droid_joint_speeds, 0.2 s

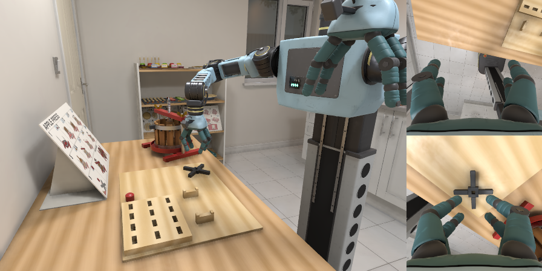R joints 54 77 -72 126 -107 81 -74, 366 -291 891, 0 -1 -100, 54 -84 0, 40, tips 18 -29 131, 19 28 131, -19 28 131, -19 -28 131. L joints 123 66 -96 109 -69 108 -45, 410 291 1167, 0 0 -100, 0 -100 0, 112, tips 19 66 131, 19 -66 131, -19 -66 131, -19 66 131. Torso joints 725. Base. Camera 814 512 1212, -49 -82 -28, -86 51 0

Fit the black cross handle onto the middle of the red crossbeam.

[-0.01, -0.01, 0.00, -0.01, -0.01, -0.01, 0.00, 0.64, 0.000, 0.000, 0.000, 0.000, 0.000, 0.000, 0.000, 0.000, 0.000, 0.000, 0.000, 0.000, 0.00, 0.00, 0.00, 0.00, 0.00, 0.00, 0.00, 0.00, 0.000, 0.000, 0.000, 0.000, 0.000, 0.000, 0.000, 0.000, 0.000, 0.000, 0.000, 0.000, 0.000, 0.000, 0.000, 0.00]
